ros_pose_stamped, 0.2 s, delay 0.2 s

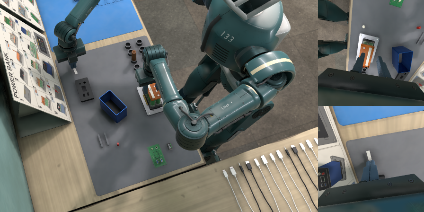R 584 -231 32, -1 0 -100, -100 -7 1, 0. L 349 18 121, 0 0 -100, 100 0 0, 35. Base. Camera 662 723 1432, -21 -42 -88, -93 35 6
right_pose: {position: {x: 0.5837, y: -0.2309, z: 0.0319}, orientation: {x: 0.732, y: -0.682, z: 0.000, w: 0.003}}
right_gripper: {position: 0.0000}
left_pose: {position: {x: 0.3487, y: 0.0184, z: 0.1207}, orientation: {x: 0.707, y: 0.707, z: 0.003, w: 0.000}}
left_gripper: {position: 0.0350}
base: {forward: 0.0000, left: 0.0000, turn_left: 0.000}

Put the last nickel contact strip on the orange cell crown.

right_pose: {position: {x: 0.5197, y: -0.1738, z: 0.0680}, orientation: {x: 0.725, y: -0.688, z: 0.000, w: 0.004}}
left_pose: {position: {x: 0.3693, y: 0.1131, z: 0.1105}, orientation: {x: 0.707, y: 0.707, z: 0.002, w: 0.000}}
base: {forward: 0.0000, left: 0.0001, turn_left: 0.000}
